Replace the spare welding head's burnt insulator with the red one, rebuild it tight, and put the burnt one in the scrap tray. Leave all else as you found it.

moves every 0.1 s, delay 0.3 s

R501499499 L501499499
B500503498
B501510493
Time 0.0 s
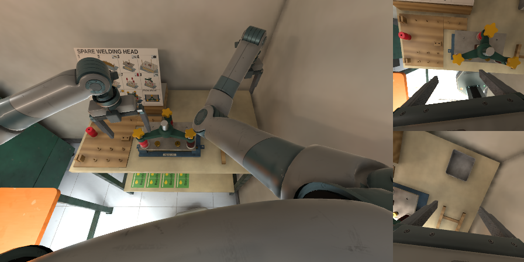C559 R549648391500600500598500521128e513611321 L436637328500600500598500521128e364584287

B502520485
B503530478
B504539472
B506547466
B507553461
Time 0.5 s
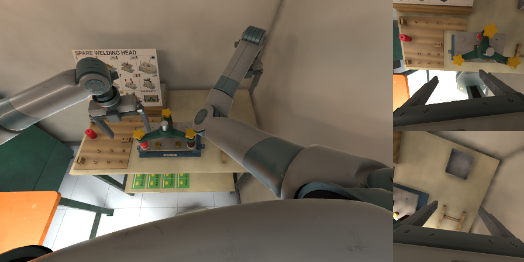C559 R549648391500600500598500521128e511611321 L436636328500600500598500521128e363584286

B508558457
B508562454
B509565452
B509565452
B509564452
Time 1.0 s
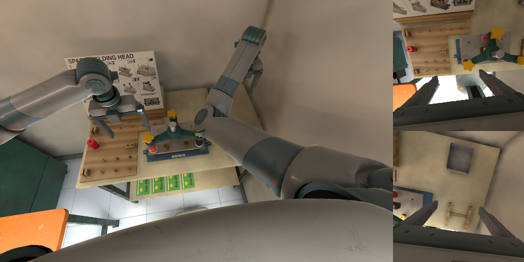C559 R549648391500600500598500521128e512611321 L436637328500600500598500521128e364584287

B508562454
B507558457
B507552462
B506546466
B504538472
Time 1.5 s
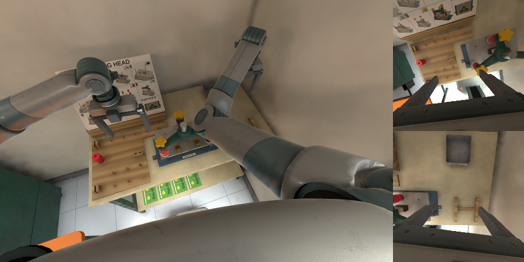C559 R550648391500600500598500521128e515611322 L436637328500600500598500521128e366584285

B503529478
B502519486
B501509493
R503500499
hold
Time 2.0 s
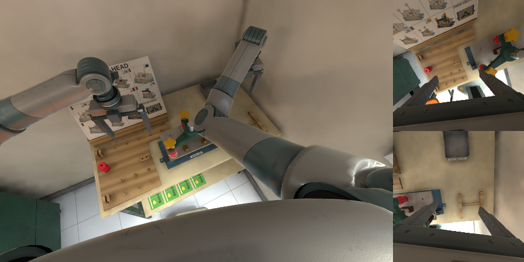C559 R550648391500600500598500521128e514611321 L437637328500600500598500521128e365584287

hold
hold
hold
hold
R501500500
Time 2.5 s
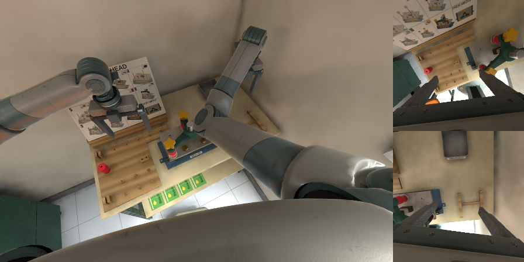C559 R550648391500600500598500521128e512611321 L436636328500600500598500521128e363584287

R500500502501499500500
R498502505501498500500e506503501
R494503507502497499500e509507500
R491505509502496499500e512510499
R487506511503495499500e513511498
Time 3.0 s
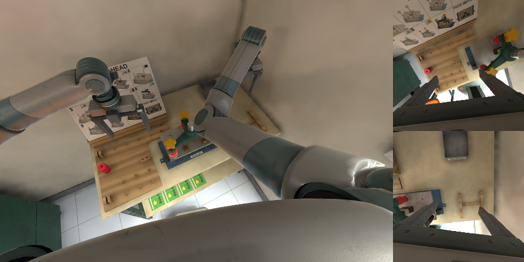C559 R550648392500600500598500521128e513611321 L436637328500600500598500521128e364584287

R486507513503495499500e516512498
R486507514504496498500e519514498
R488505515505498498500e522515498
R491501515507500497500e525516497
R494495517510503497500e528516498
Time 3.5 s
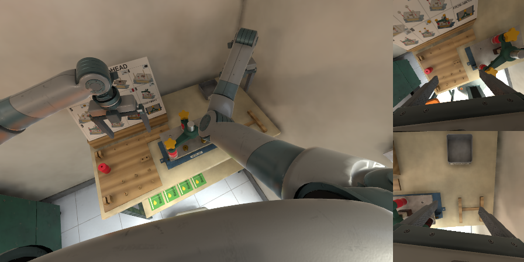C559 R544650397502600503596497527128e517615320 L436637328500600500598500521128e364584287

R496488519513506497500e531516498
R496480520517508497500e534516498
R494474520519509498500e537515498
R490471517521509499500e540514498
R485471513521508501500e543512498
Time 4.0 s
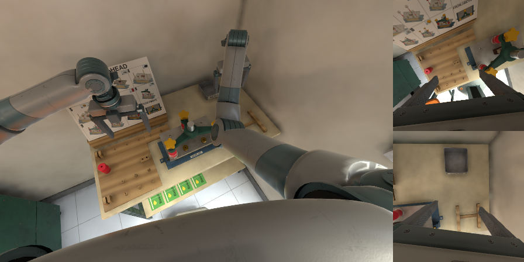C559 R541650403508599514596489524128e527622318 L436637328500600500598500521128e364584287

R479472507520506504500e546511498
R476473502519505506500e550508499
R476474496518504509500e554504501
R479475492516504510500e558499503
R485476489514503512500e560493505
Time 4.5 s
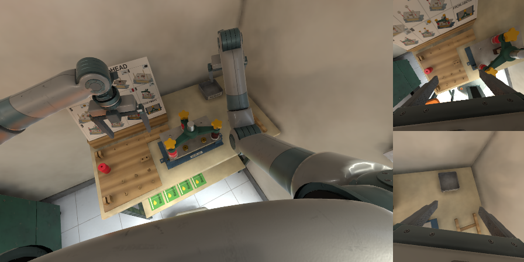C559 R534637411512589543598483506128e544629317 L436637328500600500598500521128e364584287

R491477486511503512500e560488506
R496480484508502512500e558484507
R499482482505502512500e554481506 L501499499
R501486481503502511500e551480505
R503489479502502510500e547479504
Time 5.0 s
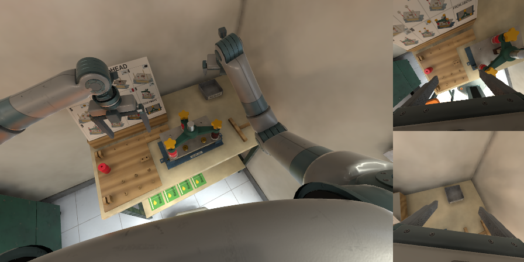C559 R527628407503579561600497498128e568628318 L436637328500600500598500521128e364584287

R504493478500502508500e543480503
R505495477499502507500e538481501
R505497478498501506500e532482500
R505499480497501506500e528485499
R505501482497501505500e523487499
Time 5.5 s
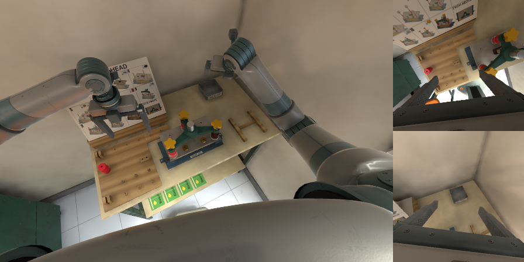C559 R527624399495577564599511495128e590621320 L436637328500600500598500521128e364584287

R504502485e517490500
R503501489498501502500e512492500
R502500493e506495501
R501499496
hold
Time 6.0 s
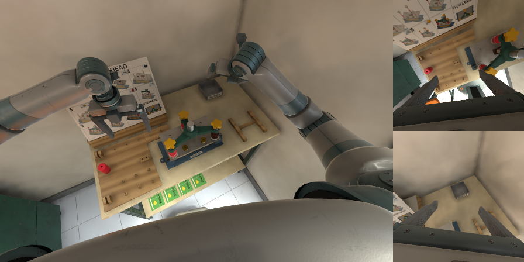C559 R529624391490578562598518493128e602614319 L436636328500600500598500521128e363584287

hold
hold
hold
hold
R501498498
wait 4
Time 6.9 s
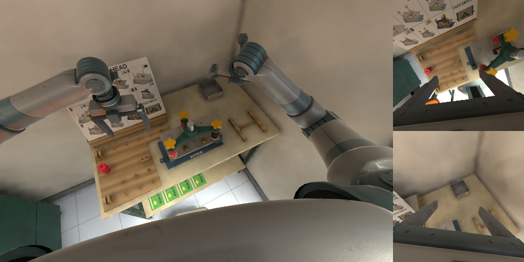C559 R530624390490579561598519492128e604613319 L436636328500600500598500521128e364584287

hold
R500498499
Re498502503 Le501502502
hold
Re497505505 Le501505503
Re497506506 L501498499e501505504
Re496508508 Le501507504
Re496509509 Le500507505
Re495509509 L500498499e500508505
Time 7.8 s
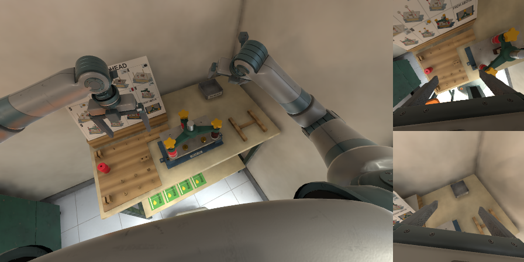C559 R530623390490579561598519492128e604612320 L436635328500600500598500521128e363583287

R500498498e495510510 Le500509505
Re494510511 Le501510505
Re494511512 Le501510506
Re494512513 Le501511506
Re493512513 Le501511507
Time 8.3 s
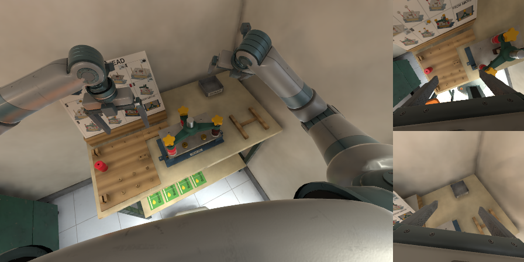C559 R530616390490579561598518492128e602610323 L436629328500600500598500521128e363580289

Re493512513 Le501512507
Re492512513 Le502512507
Re492512513 Le502512506
Re493511513 Le502511506
Re495508513 Le502511506
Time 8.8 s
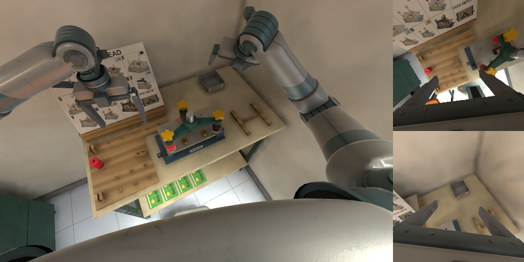C559 R530605390490579561598519492128e600604328 L436618328500600500598500521128e364574292

Re500503513 Le502511506
Re504498513 Le502511506
Re507494512 Le503511506
Re507494511 Le503511506
Re506495510 Le503511505
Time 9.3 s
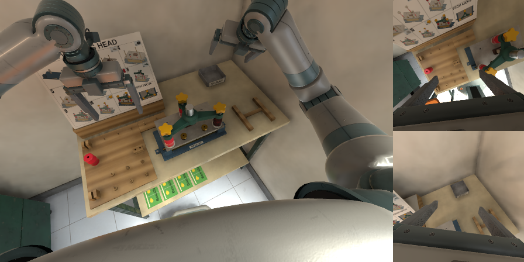C559 R530594390490579561598519492128e598597334 L436606328500600500598500521128e364567294

Re504497509 Le503510505
Re504497508 Le503510505
Re503498507 Le503510505
Re503498507 Le503510504
Re502499507 Le503510504
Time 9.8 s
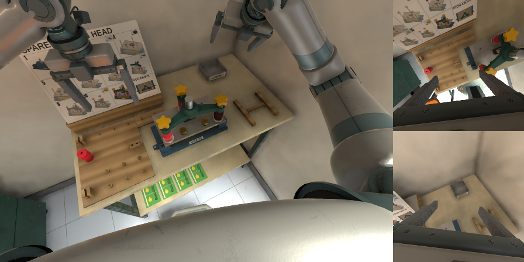C559 R530583390490579561598518492128e601584338 L436595328500600500598500521128e365561296

Re501501507 Le503509504
R500499499e500502506 Le503507503
Re500501505 L500500499e502505502
hold
Re500501502 Le501503501
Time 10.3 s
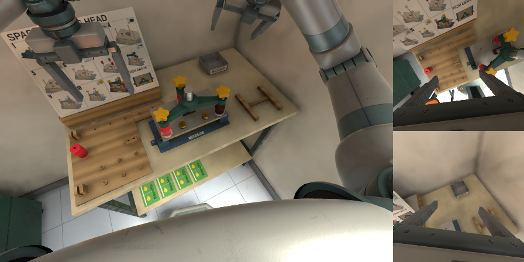C559 R530572390490579561598518492128e602572341 L436584328500600500598500521128e366553298

Re500501502 Le501502500
hold
R500500499e500502501 Le501503500
Re500501501 Le501502501
hold
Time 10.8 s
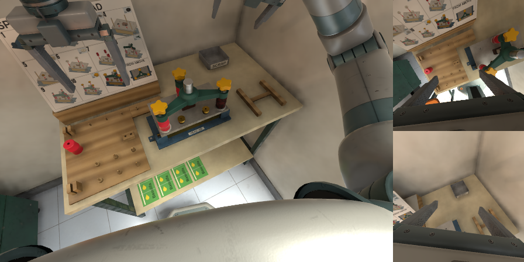C559 R530564390490579561598518492128e602563343 L436576328500600500598500521128e366546298

hold
hold
hold
R499503493497503501495e501496500 L503501498500510500497e499493498
R497506485493506503483e502489500 L506501498500522500491e498484496
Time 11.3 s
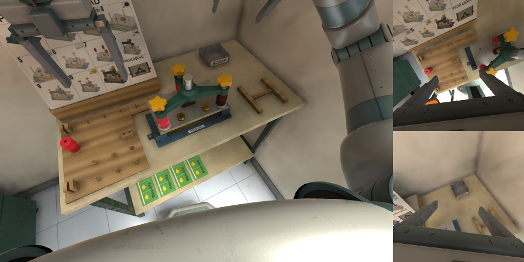C559 R530560390490579561598518492128e602560343 L436573329500600500598500521128e367543298

R496511475487510505500e503481500 L511501498500539500500e498467493
R494515466483513506487e503477500 L516501497500552500494e500457492
R493519460479516506500e501477501 L518502497500561500500e503451491
R492520458478518506488e498480501 L519502497500565499494e507465497
R492520457477519505500e497482502 L519503498500566499500e510485505
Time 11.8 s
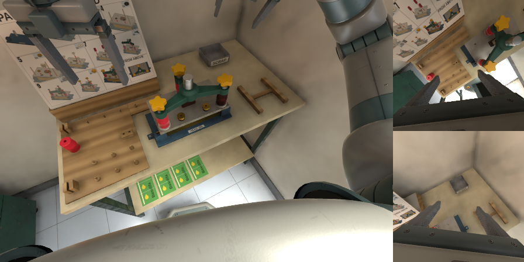C559 R529563385492584554596521483099e603556343 L439573328500600499600500491113e366537297

R492519457478520504488e498481501 L520503498500567499493e513503513
R492519457478520503500e499479500 L520503498501568499500e513501512
R492519457478520501491e500478499 L520503497501568500494e514502513
R493520459480519500500e501479498 L520502497501567500500e515504514
R494521464482516500500e502481497 L520503497500567500494e516506515
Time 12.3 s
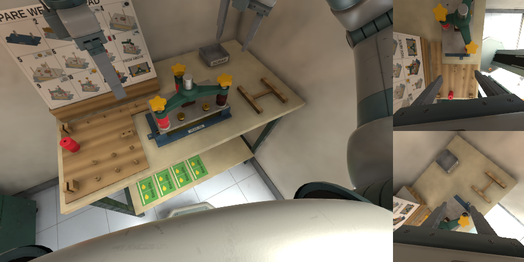C559 R526571369496595530587518455074e602547344 L446574328500600499559500419100e369525297

R496520475487512500500e504488497 L520503498500567500500e516507515
R498518485492507500500e504493497 L520502498500568500494e514498511
R499515492e503497498 L520503497500568500500e515499511
R500512495e503498498 L520502497500567500493e514504512
Re502499499 L520503497500567499500e516504512
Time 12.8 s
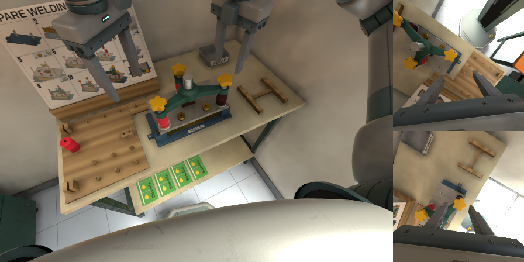C559 R523580354500600503572502431065e603538343 L454576327500600500464500407088e376526303

L519502498500567499494e514501510
R499500499 L519503498500568500500e516505512
L519503497500567500495e517508513
L519506497500564500500e514503510
L517509497500557499500e513503508
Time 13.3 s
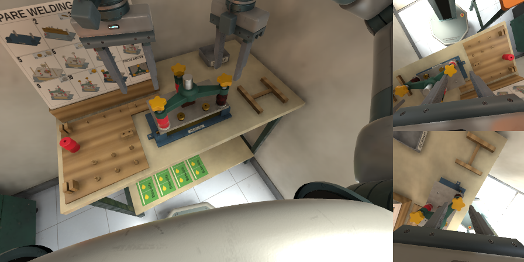C559 R523585352500600500570500429065e605537342 L464577327500600500401500490069e382525308

L512512498500542499500
L507513498500526499500
L503513499500513500500
L501512498
L500508498
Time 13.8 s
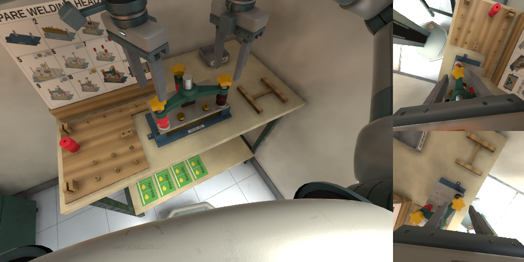C559 R523585352500600500570500429065e604537342 L471581326500600500425500566064e388526312

hold
hold
hold
hold
hold
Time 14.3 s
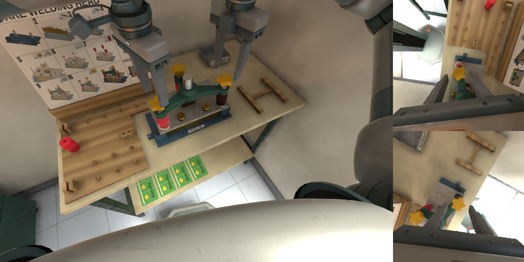C559 R523585352500600500570500429065e604537342 L471585326500600500430500571064e389530313

hold
hold
hold
R499500499 L500499498
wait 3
L499499498
hold
hold
R499506498 L500506499
R500513498 L500513500
R500520498 L500521500
R500523498500499500500 L500524500
R500520498 L499521499
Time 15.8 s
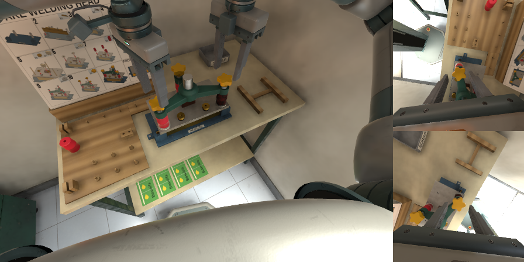C559 R522585352500600500570500429065e604537342 L471585326500600500430500571064e389530313

R500515498 L499516498501500500500
R500508499500500500500
hold
L500500499
hold
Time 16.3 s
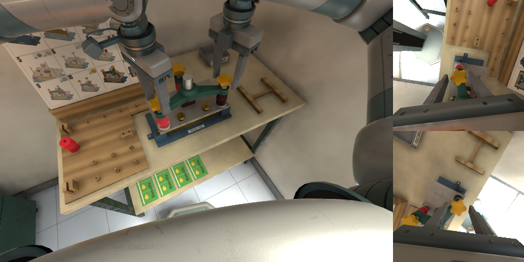C559 R523593352500600500571500429065e605542342 L471593326500600500430500571064e388536314

R499499499500500500460 L500500499500500500460
R499499498500500500460 L499499499500500500460
R499499498500500500460 L499499499500500500460
R499499498500500500490 L500499499500500499490
R499499498500500500490 L500499499500500499490
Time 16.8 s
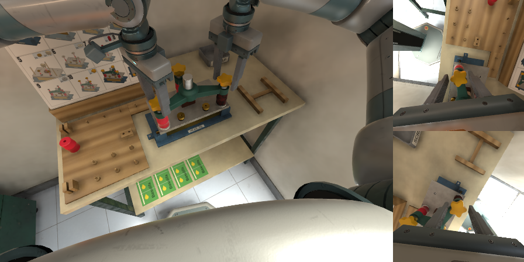C559 R523595352500600500571500429049e605543342 L471595326500600500430500571048e388537314

R499499498500500500490 L500499499500500499490
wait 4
R500499499500478500500 L500499499500477499500
R500499499500455500500 L500499499500454499500e499492498
R500499499500438500500 L500499500500436499500
R499499499500432500500 L500499500500430499500
R499499499500431500500 L500499500500429499500
